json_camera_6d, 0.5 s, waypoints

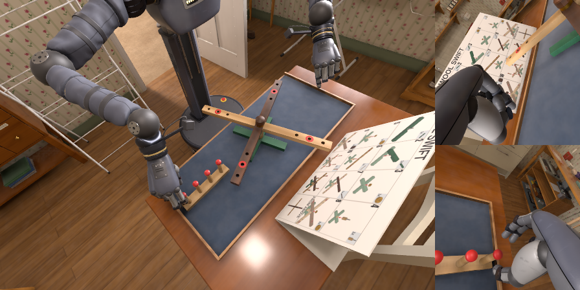R -107 135 564, 16 56 81, 23 78 -58, 46, tips 15 16 124, 24 77 125, 7 78 125, -10 40 66, -21 39 60. L 359 -214 681, 32 75 58, 25 -66 71, 0, tips 21 -44 80, 18 -48 124, 6 -44 75, -10 -40 67, -22 -39 60. Base. Camera 659, -14 -51 -85
{"right": {"position": [-0.107, 0.135, 0.564], "rotation": [0.960, -0.281, 0.001, 0.229, 0.781, -0.581], "gripper": 0.046, "thumb": [0.015, 0.016, 0.124], "index": [0.024, 0.077, 0.125], "middle": [0.007, 0.078, 0.125], "ring": [-0.010, 0.040, 0.066], "little": [-0.021, 0.039, 0.060]}, "left": {"position": [0.359, -0.214, 0.681], "rotation": [-0.915, 0.077, 0.396, 0.252, -0.658, 0.709], "gripper": 0.000, "thumb": [0.021, -0.044, 0.080], "index": [0.018, -0.048, 0.124], "middle": [0.006, -0.044, 0.075], "ring": [-0.010, -0.040, 0.067], "little": [-0.022, -0.039, 0.060]}, "base": [0.000, 0.000, 0.000]}

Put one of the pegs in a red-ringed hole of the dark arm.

{"right": {"position": [-0.108, 0.139, 0.568], "rotation": [0.959, -0.282, 0.005, 0.235, 0.786, -0.572], "gripper": 0.041, "thumb": [0.015, 0.020, 0.124], "index": [0.024, 0.074, 0.125], "middle": [0.007, 0.074, 0.125], "ring": [-0.010, 0.040, 0.065], "little": [-0.021, 0.039, 0.060]}, "left": {"position": [0.360, -0.214, 0.681], "rotation": [-0.915, 0.077, 0.396, 0.252, -0.658, 0.710], "gripper": 0.000, "thumb": [0.021, -0.044, 0.080], "index": [0.017, -0.047, 0.124], "middle": [0.006, -0.043, 0.075], "ring": [-0.010, -0.040, 0.066], "little": [-0.022, -0.039, 0.060]}, "base": [0.000, 0.000, 0.000]}
